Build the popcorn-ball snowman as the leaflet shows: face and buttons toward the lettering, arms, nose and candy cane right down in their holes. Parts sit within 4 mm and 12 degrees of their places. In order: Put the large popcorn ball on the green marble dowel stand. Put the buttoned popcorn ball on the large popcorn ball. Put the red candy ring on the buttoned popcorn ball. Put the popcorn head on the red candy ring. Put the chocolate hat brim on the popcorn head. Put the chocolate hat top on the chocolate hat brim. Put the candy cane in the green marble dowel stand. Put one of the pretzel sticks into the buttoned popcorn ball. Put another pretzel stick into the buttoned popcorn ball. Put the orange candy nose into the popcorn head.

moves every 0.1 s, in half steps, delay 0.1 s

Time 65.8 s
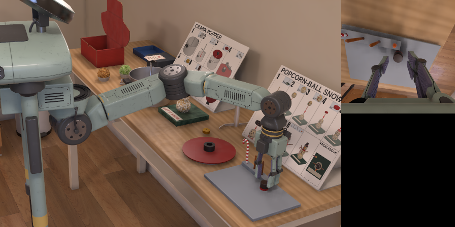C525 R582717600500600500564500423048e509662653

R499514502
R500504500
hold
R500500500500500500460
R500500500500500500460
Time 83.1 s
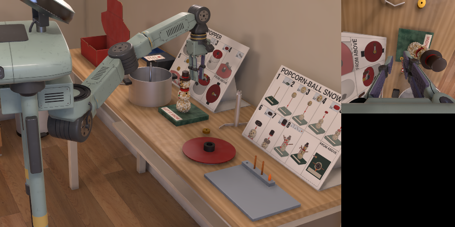C525 R536689745506600492421499439027e463659700

R556494398482470484500
R545504393483470482500
R536512390483468479500
R531514386484466477500e436548533
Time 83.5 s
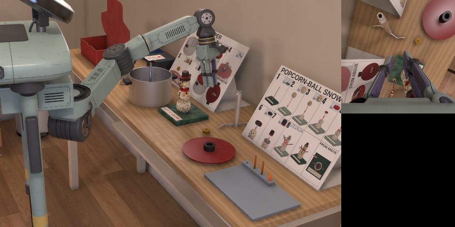C525 R548688724520597483435500424027e459662703

R527518389485466476500
R526520390485468476500
R523522386484466473500
R522522388487466472500
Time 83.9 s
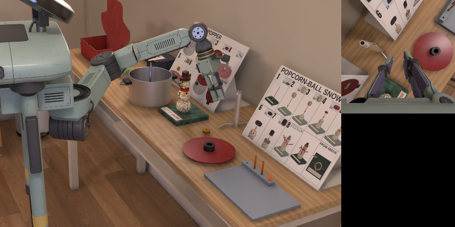C525 R554692700540590481456501410027e447671709

R522522385490466472500
R522522388490466472500
R524520389492468471500
R525518388494468472500e513502499
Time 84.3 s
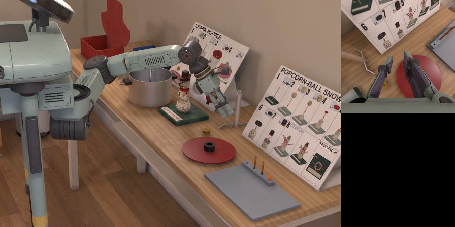C525 R559697677561579488480500402027e440676711

R527516384497468472500e538494493
R529516385498470473500e563496488
R530514391499472476500e585492479
R530512391501472477500
